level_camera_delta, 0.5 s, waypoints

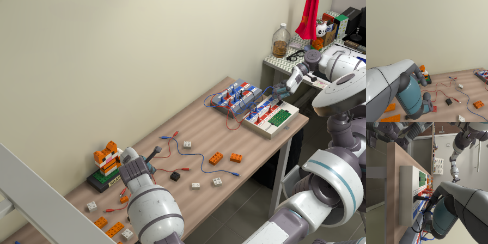R 412 1482 1787, -83 55 11, -20 -11 -97, 0, tips 25 44 133, 27 69 136, 9 56 79. L -149 1283 1153, 39 82 43, 74 0 -67, 10, tips 24 -37 134, 26 -80 135, 8 -54 93. Camera 1560, -1 68 73, 100 1 0

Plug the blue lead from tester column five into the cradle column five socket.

R500505503504500506500t500504498i501495498m500500500 L500500500500500500501t500501500i500500500m500500500
